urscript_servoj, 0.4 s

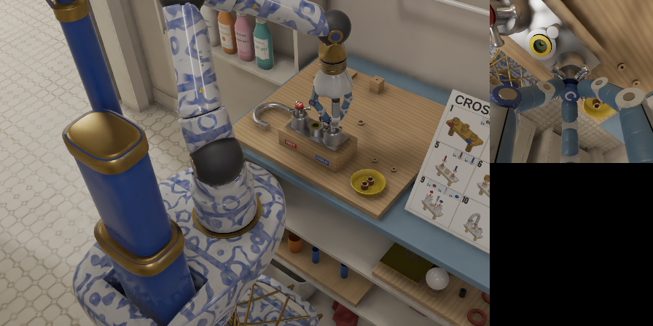R joints -64 31 -91 125 37 61 29, 387 -65 897, 0 0 -100, 23 -97 0, 16, tips 0 -17 146, 12 8 146, -14 6 146. Torso joints 432. Base. Camera -485 -652 1799, 49 52 -70, 65 -76 -10
servoj([-1.1086, 0.5497, -1.5925, 2.1893, 0.6418, 1.0601, 0.5065])
rq_move(227)
set_thumb([0.000, -0.017, 0.146])
set_index([0.012, 0.008, 0.146])
set_middle([-0.014, 0.006, 0.146])
set_torso([0.432])
set_base([0.000, 0.000, 0.0000])

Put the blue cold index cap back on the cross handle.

servoj([-1.1173, 0.5480, -1.6037, 2.1844, 0.6344, 1.0696, 0.5115])
rq_move(253)
set_thumb([0.000, -0.008, 0.141])
set_index([0.002, -0.001, 0.140])
set_middle([-0.001, 0.001, 0.140])
set_base([0.000, 0.000, -0.0003])
